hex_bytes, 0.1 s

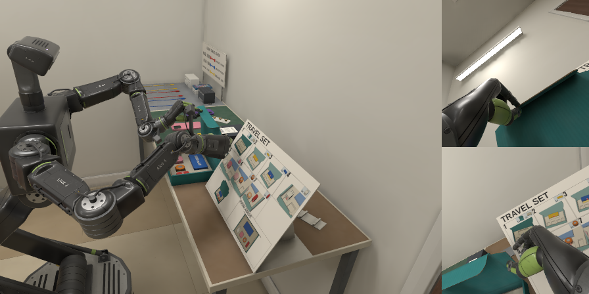R 27 481 960, 12 42 90, 99 1 -14, 14, tips 15 26 125, 16 67 125, 6 43 75, -10 40 66, -21 39 60. L -63 460 1161, 95 13 29, -12 99 -4, 0, tips 15 -41 123, 16 -55 126, 6 -45 63, -10 -43 56, -22 -42 50. Base. Camera 680, 3 47 88, 100 -6 0

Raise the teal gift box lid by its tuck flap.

800800800800800800DAD8008008008008008008008008008008008008008008007FA7E078E800800800FFF7FD81B8007FC7DE803800800800800800800800800800800800800
